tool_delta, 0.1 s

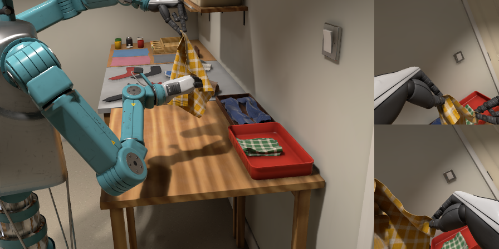R 20 357 1261, 52 20 83, 83 -33 -44, 0, tips 15 40 125, 16 52 126, 6 45 63. L -21 204 1351, 43 84 -32, -90 43 -6, 0, tips 14 -37 125, 17 -51 125, 7 -45 63. Base. Camera 603, -1 37 93, 100 3 0

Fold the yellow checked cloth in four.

R504512495507496490501t501514495i502487495m500500500 L493507501501507495500t502483494i502513495m500500500 B500500500
